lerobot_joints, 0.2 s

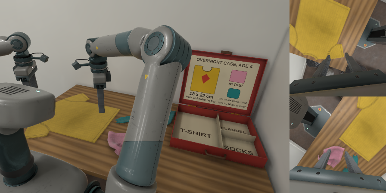R joints 150 8 -121 97 -31 75 -57, 466 18 214, 0 -1 -100, 86 50 -1, 58. L joints 148 59 -114 116 127 -102 -5, 424 344 202, 0 -1 -100, -86 -51 0, 61. Torso joints 456. Base. Camera -151 -340 651, 85 22 -48, 29 -96 6
{"right_j1.pos": 150.1, "right_j2.pos": 7.8, "right_j3.pos": -120.9, "right_j4.pos": 97.2, "right_j5.pos": -30.6, "right_j6.pos": 75.3, "right_j7.pos": -57.3, "right_grip.pos": 46, "left_j1.pos": 147.7, "left_j2.pos": 59.4, "left_j3.pos": -113.7, "left_j4.pos": 116.0, "left_j5.pos": 126.6, "left_j6.pos": -102.1, "left_j7.pos": -4.9, "left_grip.pos": 48, "t1.pos": 456.3, "forward.pos": 0.0, "left.pos": 0.0, "turn_left.pos": 0.0}

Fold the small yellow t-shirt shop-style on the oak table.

{"right_j1.pos": 148.1, "right_j2.pos": 4.9, "right_j3.pos": -121.7, "right_j4.pos": 98.8, "right_j5.pos": -31.1, "right_j6.pos": 70.0, "right_j7.pos": -45.9, "right_grip.pos": 41, "left_j1.pos": 145.8, "left_j2.pos": 64.1, "left_j3.pos": -113.6, "left_j4.pos": 121.3, "left_j5.pos": 123.9, "left_j6.pos": -102.0, "left_j7.pos": -13.4, "left_grip.pos": 43, "t1.pos": 455.9, "forward.pos": 0.0, "left.pos": 0.1, "turn_left.pos": 0.0}
